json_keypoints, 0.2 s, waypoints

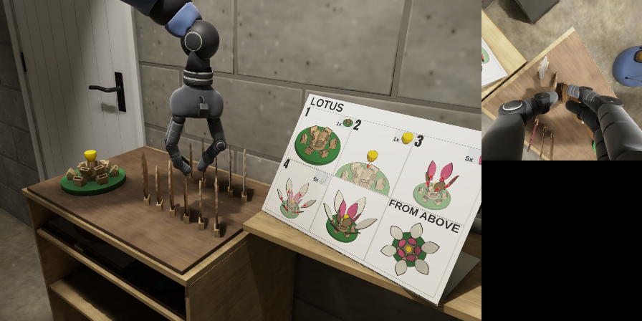R 16 -1090 175, 2 8 -100, 1 100 8, 14, tips 0 -19 176, 15 17 179, -15 18 178. Base. Camera -790 -1012 511, 90 -21 -38, -22 -98 1
{"arm": {"points": [13.9, -1099.6, 294.3, 15.5, -1106.5, 173.3, 15.9, -1072.7, 176.1], "thumb": [0.0, -18.6, 176.4], "index": [15.2, 17.5, 178.5], "middle": [-15.2, 18.1, 177.6]}, "base": [0.0, 0.0, 0.000]}

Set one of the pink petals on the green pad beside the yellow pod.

{"arm": {"points": [4.7, -1112.6, 275.3, 5.8, -1120.6, 154.4, 7.1, -1086.7, 156.9], "thumb": [0.0, -18.9, 176.5], "index": [15.2, 16.8, 177.9], "middle": [-15.2, 18.0, 177.7]}, "base": [0.0, -0.1, 0.000]}
